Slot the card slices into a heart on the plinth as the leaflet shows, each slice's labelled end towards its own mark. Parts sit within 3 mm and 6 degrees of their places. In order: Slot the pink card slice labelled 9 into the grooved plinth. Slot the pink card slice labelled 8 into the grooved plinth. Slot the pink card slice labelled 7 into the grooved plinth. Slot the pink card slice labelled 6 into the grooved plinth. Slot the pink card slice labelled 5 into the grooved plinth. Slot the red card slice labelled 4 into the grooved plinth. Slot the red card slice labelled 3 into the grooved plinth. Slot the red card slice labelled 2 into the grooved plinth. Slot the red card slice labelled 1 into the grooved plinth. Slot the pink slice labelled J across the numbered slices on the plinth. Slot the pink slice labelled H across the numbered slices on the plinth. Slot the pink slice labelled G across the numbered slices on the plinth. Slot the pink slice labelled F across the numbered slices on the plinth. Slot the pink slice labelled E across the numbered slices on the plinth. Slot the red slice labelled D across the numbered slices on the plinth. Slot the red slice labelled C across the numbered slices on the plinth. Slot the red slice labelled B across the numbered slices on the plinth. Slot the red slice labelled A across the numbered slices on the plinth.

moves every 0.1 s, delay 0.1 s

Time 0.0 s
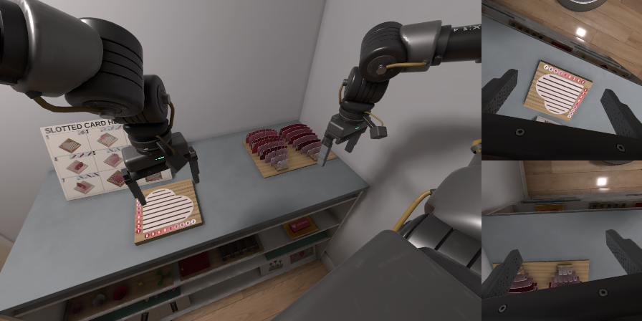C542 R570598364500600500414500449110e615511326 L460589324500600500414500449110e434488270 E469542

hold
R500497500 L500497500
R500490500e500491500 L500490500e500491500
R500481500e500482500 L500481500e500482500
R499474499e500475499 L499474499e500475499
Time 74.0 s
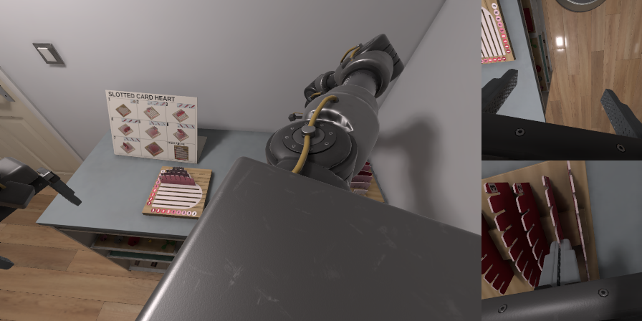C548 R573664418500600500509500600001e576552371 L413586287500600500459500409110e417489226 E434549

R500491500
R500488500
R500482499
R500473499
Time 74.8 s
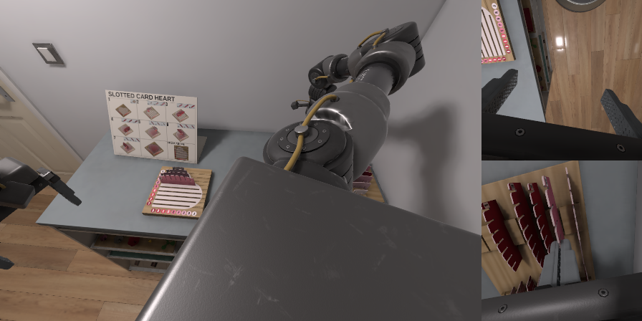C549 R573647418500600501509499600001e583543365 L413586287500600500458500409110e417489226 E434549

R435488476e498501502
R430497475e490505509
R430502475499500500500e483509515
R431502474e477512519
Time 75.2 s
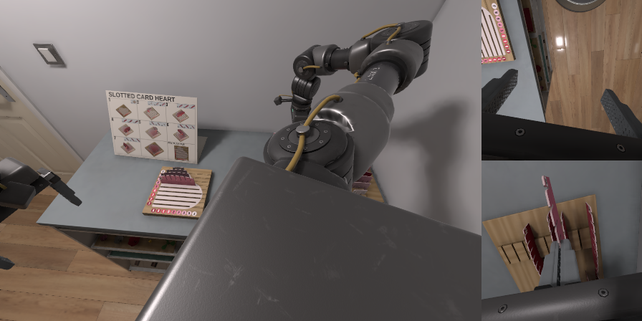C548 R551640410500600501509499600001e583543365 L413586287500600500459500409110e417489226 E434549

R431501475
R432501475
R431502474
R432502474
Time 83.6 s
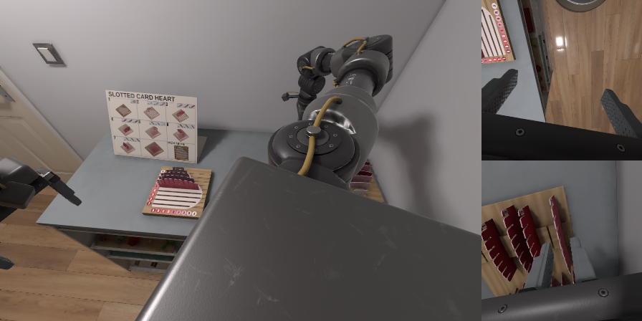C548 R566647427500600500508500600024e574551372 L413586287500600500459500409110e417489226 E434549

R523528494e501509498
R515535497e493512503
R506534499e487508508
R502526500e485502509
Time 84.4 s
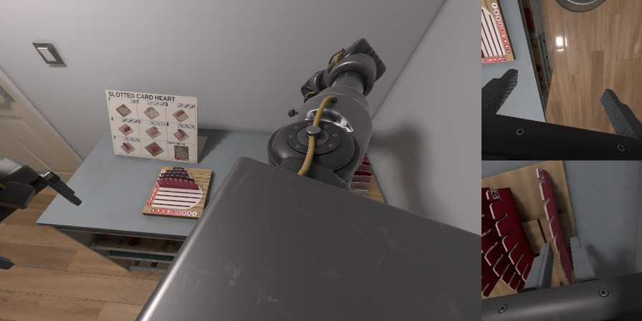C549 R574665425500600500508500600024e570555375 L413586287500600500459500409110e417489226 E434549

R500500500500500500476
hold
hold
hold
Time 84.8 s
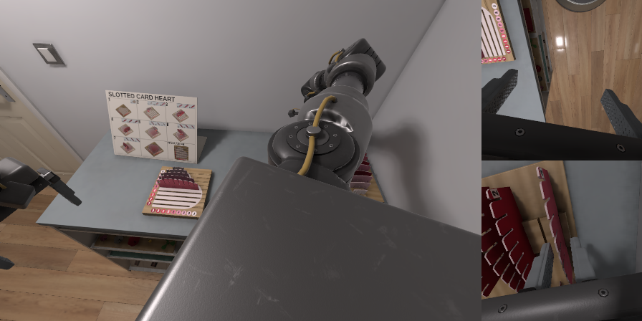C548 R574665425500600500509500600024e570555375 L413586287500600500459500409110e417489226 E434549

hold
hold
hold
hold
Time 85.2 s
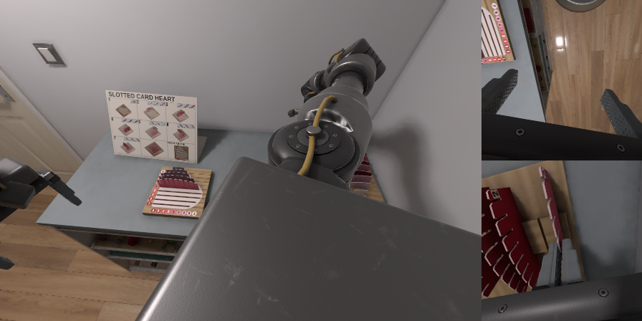C548 R574665426500600500508500600002e570555375 L413586287500600500459500409110e417489226 E434549

hold
hold
R500497500
R500495500
R500491499
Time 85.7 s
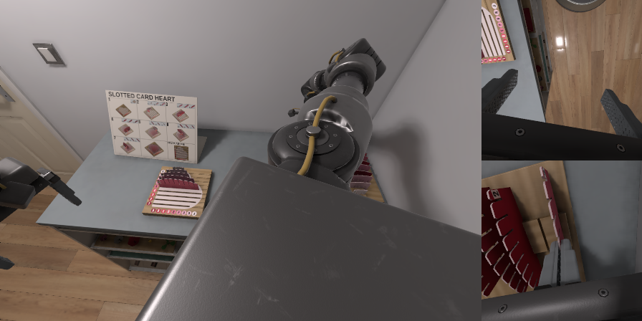C548 R574664426500600500508500600001e570555375 L413586287500600500458500409110e417489226 E434549

R500488499
R500481499e508489495
R500473500
R498458499
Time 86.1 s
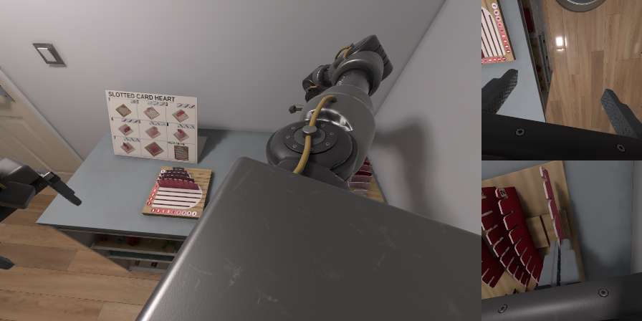C548 R574658425500600500508500600001e572553373 L413586287500600500459500409110e417489226 E434549

R492448496
R472457486
R450475476
R435490470e505500496
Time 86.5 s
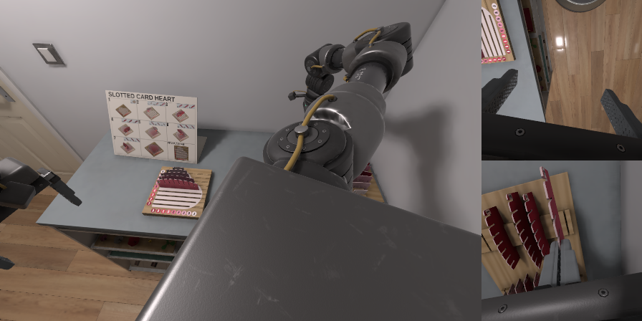C548 R567642422500600500508500600001e579545369 L413586287500600500459500409110e417489226 E434549

R431498469e500506501
R431501469e492509507
R431502468
R431502468
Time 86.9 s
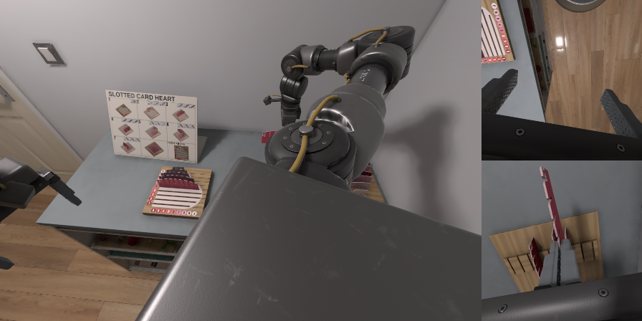C548 R541640410501600501509499600001e579546369 L413586287500600500459500409110e417489226 E434549

R432502468
R433501468
R431501469
R432501469
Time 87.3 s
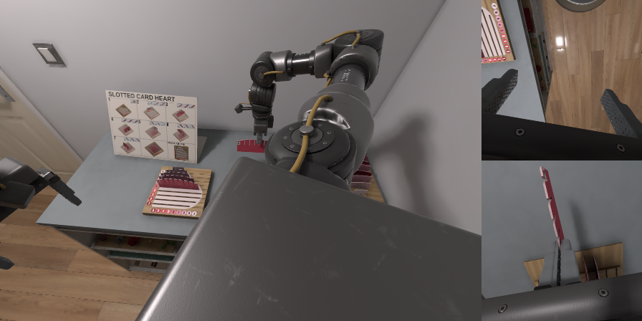C548 R515641398500600500509500600001e568549376 L413586287500600500459500409110e417489226 E434549

R433502469
R433501469
R432501469e436510517
R431501468e431505513
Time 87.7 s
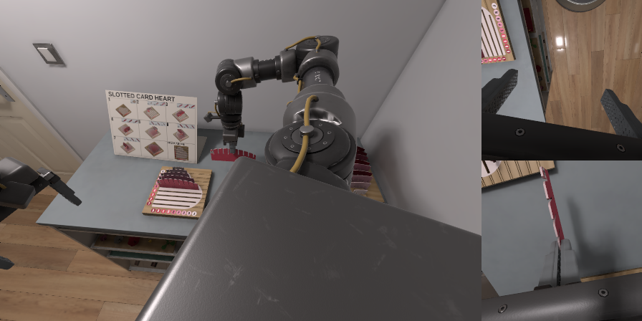C548 R488642386500600500509500600001e548555384 L413586287500600500459500409110e417489226 E434549

R432501469e426496509
R432501468e424489503
R433500469e422481497 Le499500501
R436500470e427485490
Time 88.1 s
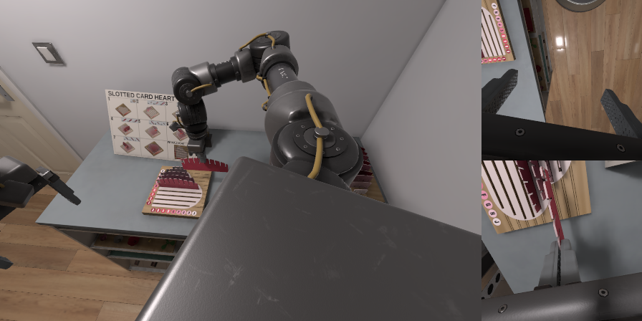C549 R461642374500600500509500600001e519554388 L413586287500600500459500409110e417490226 E434549

R440501472e433493488
R452500477
R465501483
R482501491
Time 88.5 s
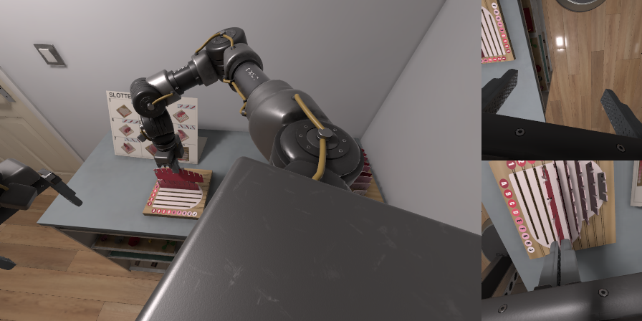C548 R440643364501600500509500600001e493551384 L413587287500600500459500409110e417490226 E434549

hold
R500499500
hold
hold
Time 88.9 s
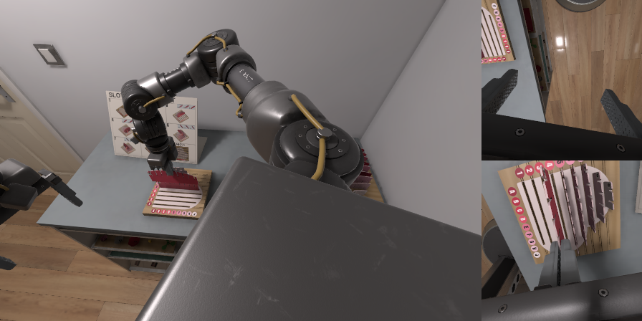C548 R436643362500600500509500600001e488551382 L413587287500600500458500409110e416490226 E434549

R500509500501500499500
R500518500
R501529500500500498500
R500533501499500498500
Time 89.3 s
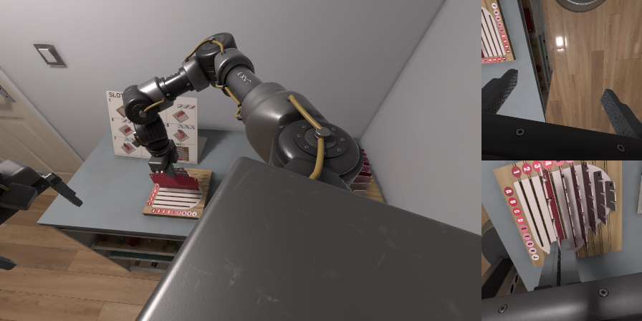C548 R436648362501600500509500600001e487553382 L413587287500600500459500409110e417490226 E434549

R501531501
R500524500500500499500
R500512499
R500504499
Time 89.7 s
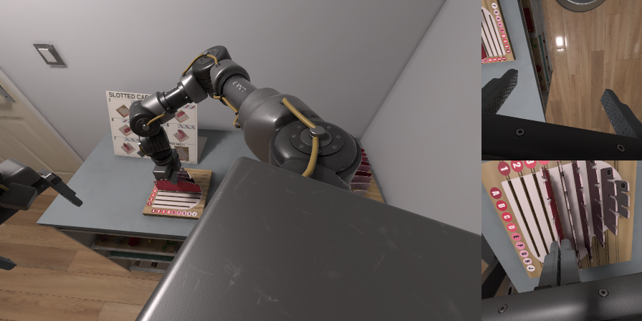C549 R436659362504600499509500600001e484560380 L413587287500600500459500409110e417490226 E434549

hold
hold
hold
R500501500
R500503500
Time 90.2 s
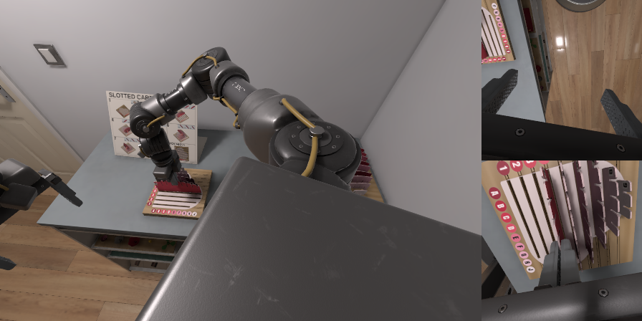C548 R436660362504600500509500600001e484561380 L413587287500600500459500409110e416490226 E434549

R501505499
R500505499
R499505500
R498503500
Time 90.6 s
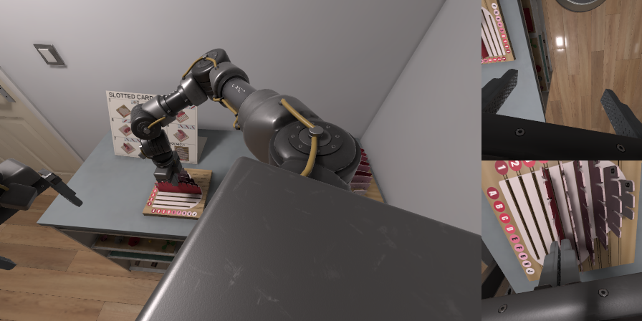C548 R437661362504600500509500600001e484562379 L413587287500600500458500409110e416490226 E434549

R498502500
R499503500500500501500
R500505499500500502500
R501506499500500503500
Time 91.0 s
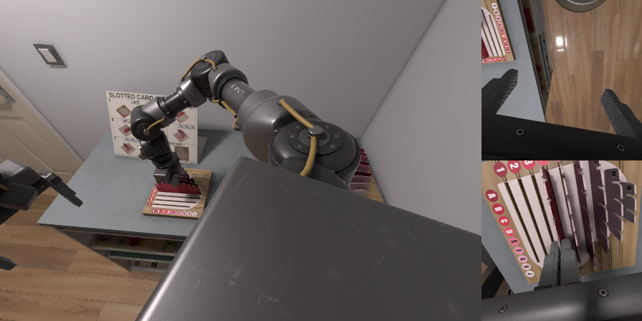C548 R436663362504600500509500600001e483563379 L413587287500600500459500409110e417490226 E434549

R501505500500500502510
R501504500500500501507
hold
hold
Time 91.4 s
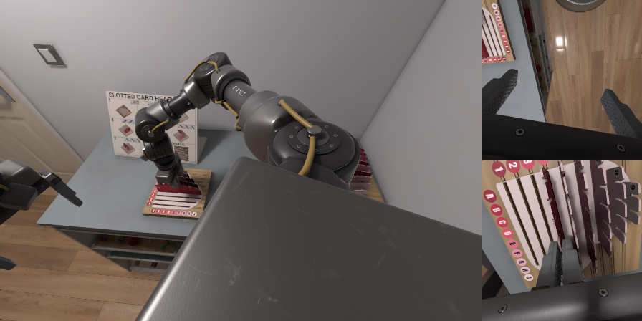C548 R436665362501600499509500600011e485564380 L413587287500600500458500409110e416490226 E434549

hold
hold
R500490500
R501478501501500501500
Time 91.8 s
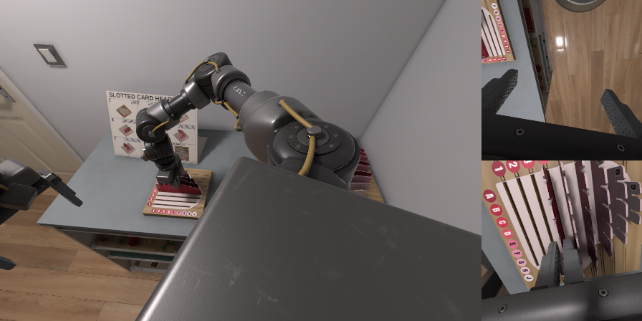C548 R436665362501600500509500600007e485564380 L413587287500600500459500409110e416490226 E434549

R509464503
R522459507e525473512
R540466514
R556479519499500499517
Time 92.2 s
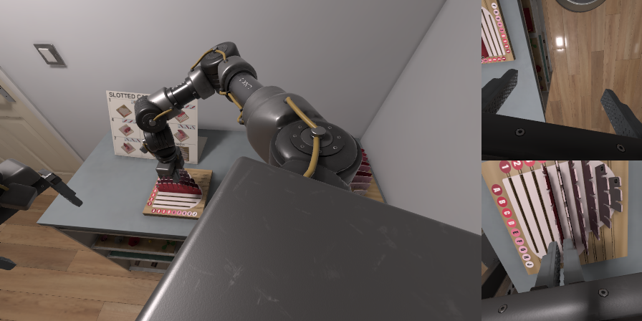C548 R440653364500600501509499600007e491557383 L413587287500600500458500409110e417490226 E434549

R566492522499500499500
R568498523
R566500523
R566499522
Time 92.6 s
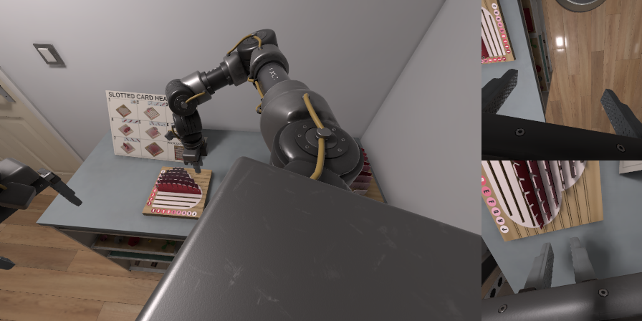C549 R463647372500600500509500600024e515553388 L413587287500600500458500409110e416490226 E434549

R566499522
R567499522
R567499522
R567499522
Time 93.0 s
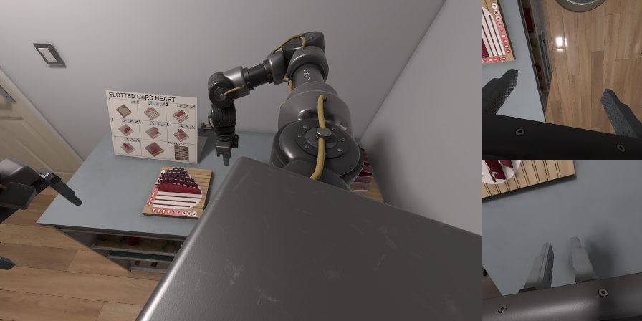C548 R489647381500600500508500600024e544554386 L413587287500600500459500409110e417490226 E434549

R565500522e561505473
R566500522
R565500521
R566499522e542490473
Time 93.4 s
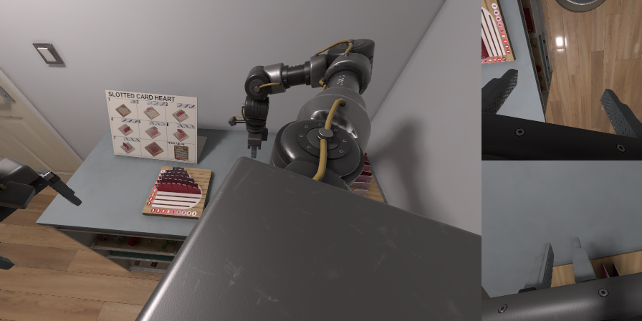C548 R515646389500600500508500600024e569554375 L413586287500600500459500409110e417489226 E434549

R566499523e535484474
R565499523e530485477
R563499522e526493478
R558499519
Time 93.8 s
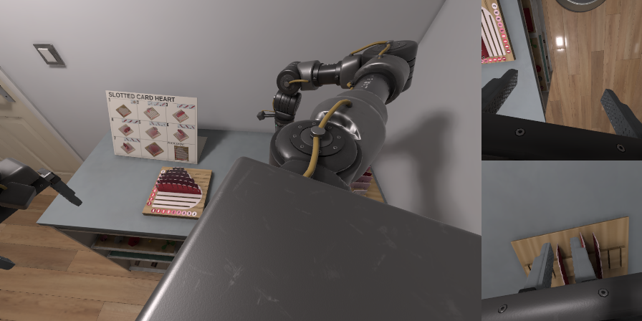C548 R541647398500600500509500600024e584551365 L413587287500600500459500409110e416490226 E434549

R547499515
R534500511
R517500506
hold
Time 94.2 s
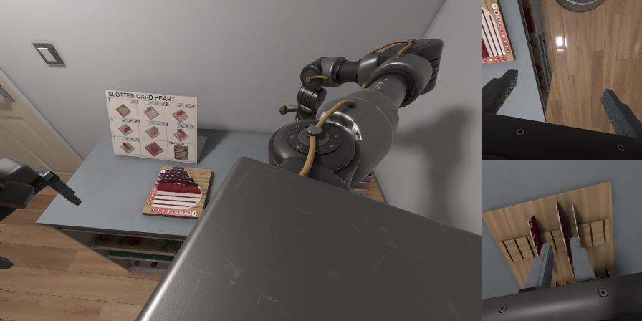C548 R560646405500600500508500600024e589548359 L413586287500600500459500409110e416489226 E434549

R500499500
hold
hold
R507503498
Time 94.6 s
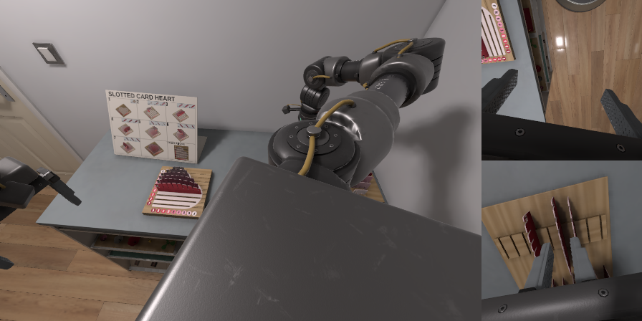C548 R562646405500600500509500600024e590548359 L413586287500600500459500409110e417489226 E434549

R515508496
R522516494
R524524494e506509494
R519532496e501514499
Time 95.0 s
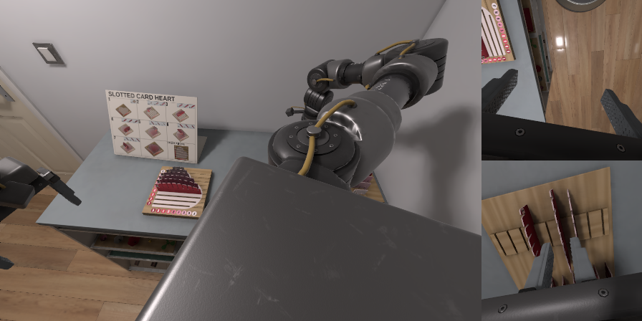C548 R567649404500600500508500600024e591548358 L413586287500600500458500409110e417489226 E434549

R510535498e496515505
R503530499e494514507
R500521500
R500511500
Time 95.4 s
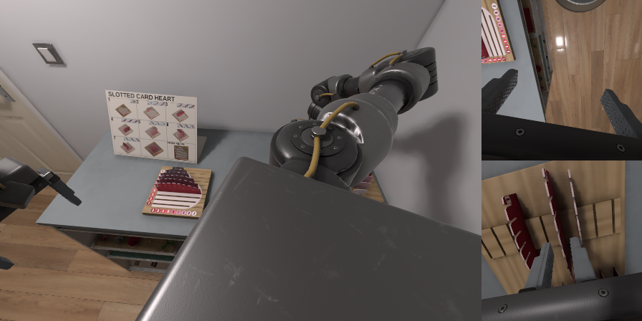C549 R572662403500600500508500600024e590553359 L413586287500600500458500409110e417489226 E434549

hold
hold
R500499499500500500476
hold
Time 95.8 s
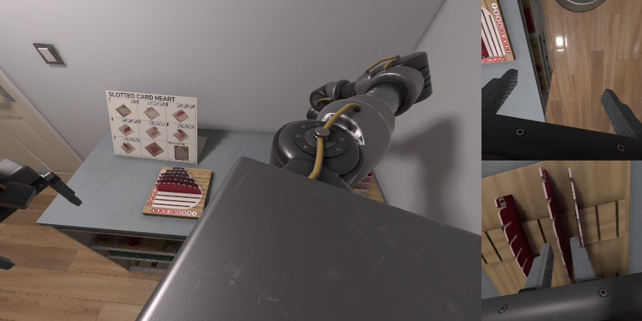C548 R572665403500600500508500600024e590555359 L413586287500600500459500409110e417490226 E434549

hold
hold
hold
hold
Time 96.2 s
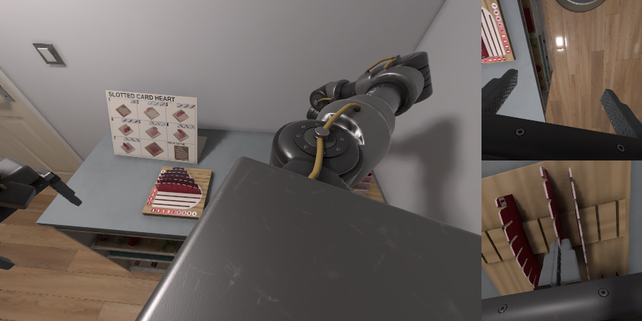C548 R572665403500600500508500600002e590555359 L413586287500600500458500409110e417490226 E434549

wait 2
R500497500
R500494500
R500491500
R499488500
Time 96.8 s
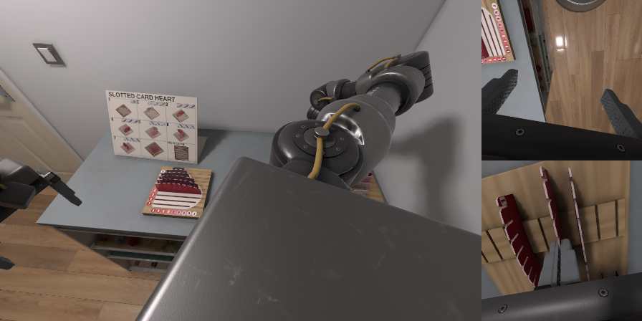C548 R572664403500600500509500600001e590555359 L413586287500600500459500409110e417490226 E434549

R500482500
R500474500
R499461499e510484489
R493452497e510482488
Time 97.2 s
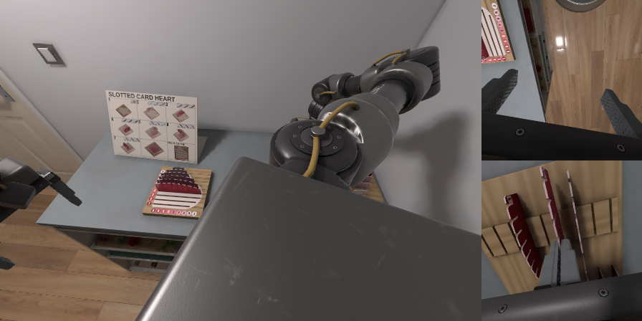C549 R572657403500600500509500600001e592551357 L413586287500600500459500409110e417490226 E434549

R473459490e506486493
R450475483e495494505
R435490478e488501514
R432497478e479501522
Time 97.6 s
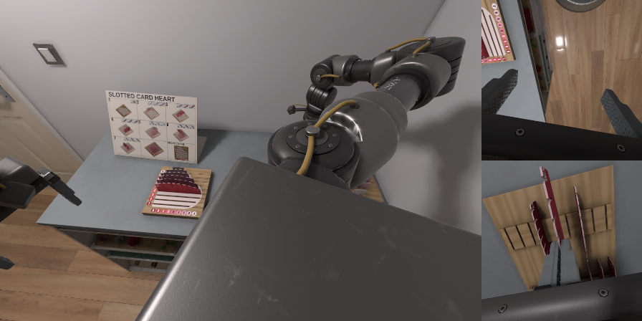C548 R563642400500600501509499600001e593546355 L413586287500600500459500409110e416489226 E434549

R432500478e473500527
R433501477
R432501477
R432501476
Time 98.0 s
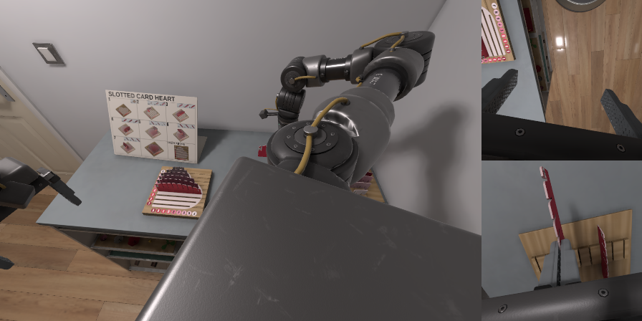C549 R537641391501600500509500600001e584546365 L413586287500600500459500409110e417489226 E434549

R432501477
R432501477
R432501477
R433501477
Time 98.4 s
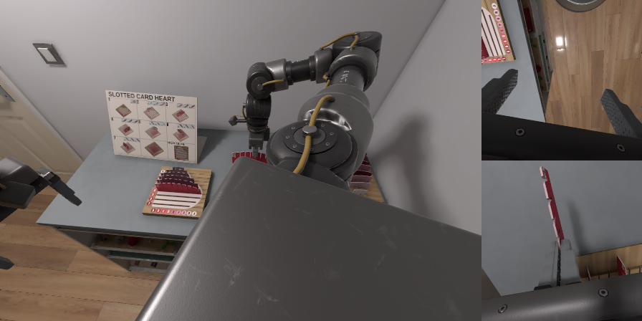C548 R510642382500600500509500600001e565551378 L413586287500600500459500409110e417489226 E434549

R433500477
R433500477e428508517
R432501476e423500512
R432501477e421489506 Le500500500
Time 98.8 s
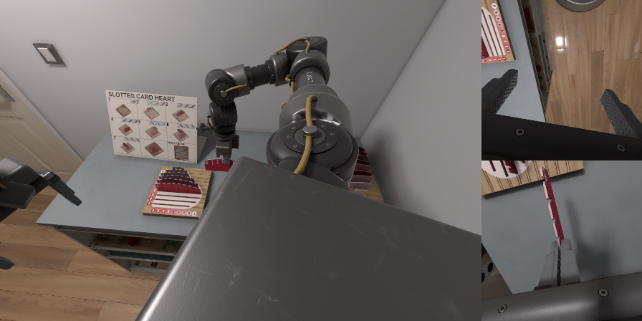C548 R483642373500600500509500600001e538556386 L413586287500600500459500409110e417489226 E434549

R433500477e421484500
R434499478e425486494
R436500478
R441501479e438495486
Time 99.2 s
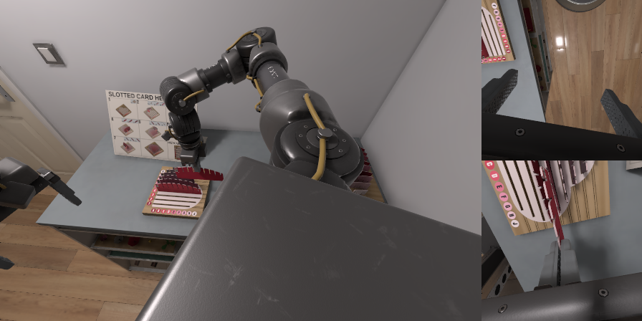C548 R457643364501600500509500600001e508551387 L413586287500600500459500409110e417489226 E434549

R453501484e451492486
R466500489e464493486
R482500494
R494500497
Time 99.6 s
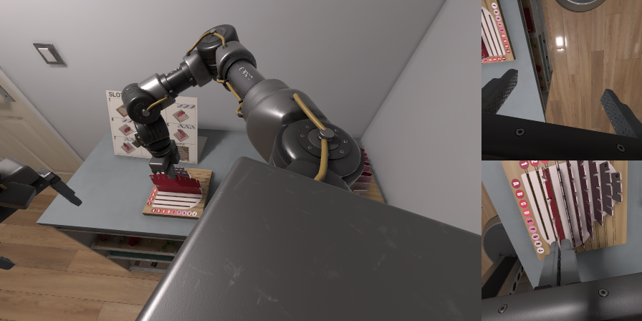C548 R438643358501600500509500600001e487549381 L413587287500600500459500409110e417490226 E434549

hold
hold
hold
R499508500
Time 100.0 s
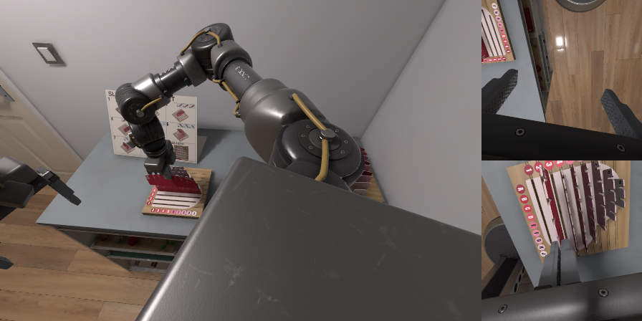C548 R436643357500600500509500600001e485548381 L413586287500600500459500409110e417489226 E434549

R499518500500500498500
R501529500500500497500
R501534500500500497500
R501531500
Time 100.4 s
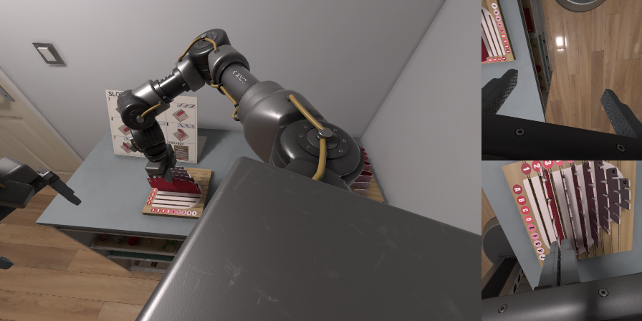C548 R436649357502600500508500600001e483552380 L413586287500600500459500409110e417489226 E434549

R500523500
R500512500
hold
hold
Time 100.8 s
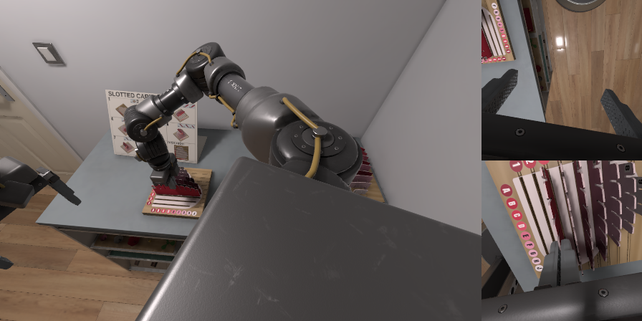C548 R436659357504600500509500600001e481558378 L413586287500600500458500409110e417489226 E434549

hold
hold
R501501500
R501503500
R501505499
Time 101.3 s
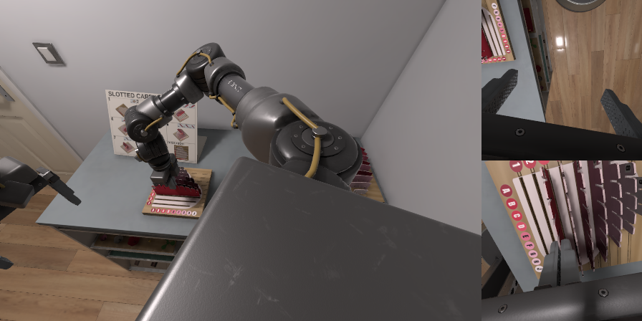C548 R436659357504600500509500600001e481558379 L413586287500600500459500409110e417489226 E434549

R500505499
R499504500
R498503500
R497502500
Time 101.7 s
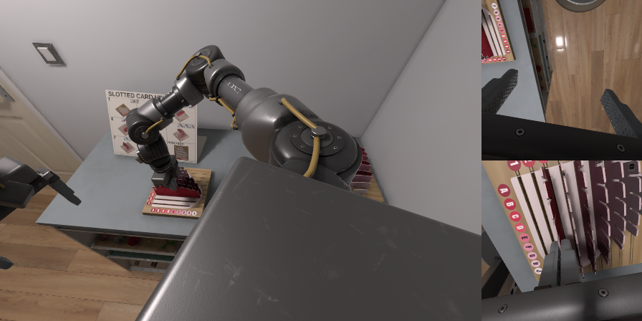C548 R436661357504600500509500600001e481560378 L413586287500600500459500409110e417489226 E434549

R499503500500500501500
R500504500500500502500
R501506499
R501506499500500502510
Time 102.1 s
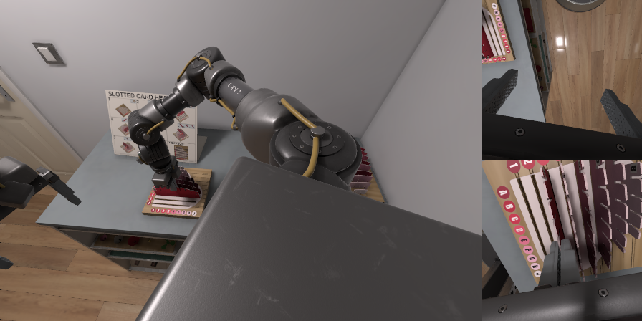C548 R436662357502600500509500600001e481560378 L413586287500600500459500409110e417489226 E434549

R501505500500500502507
hold
hold
hold
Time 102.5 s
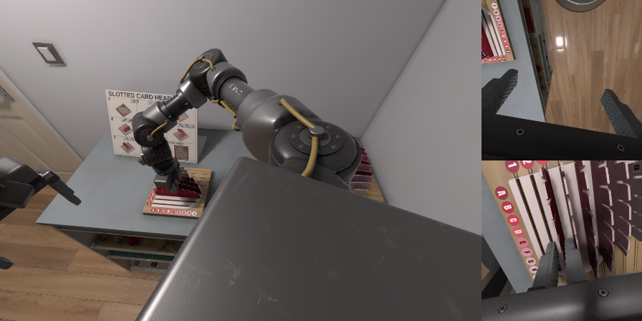C548 R436664357500600500509500600007e482562379 L413586287500600500458500409110e417489226 E434549

hold
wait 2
R500489500
R502476500
R510463504e513474508
